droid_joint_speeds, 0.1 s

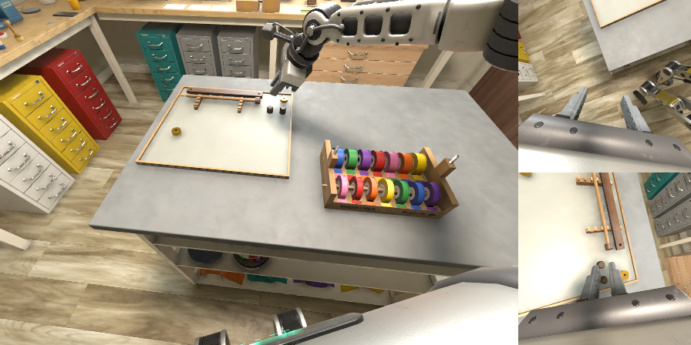R joints 99 36 -114 71 -77 42 138, 643 -196 99, 46 27 -84, 87 -33 37, 17. L joints 137 93 -112 132 -80 91 -15, 335 327 217, 31 -15 -94, -79 -59 -17, 61. Torso joints 421. Base. Head -14 52. Camera 113 -18 427, 60 -15 -79, -24 -97 0

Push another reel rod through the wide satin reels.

[-0.45, -0.84, 0.27, -1.27, 0.28, 0.08, -0.54, 0.85, 0.00, 0.00, 0.00, 0.00, 0.00, 0.00, 0.00, 0.45, 0.000, 0.000, 0.000, 0.00, 0.00, 0.00]
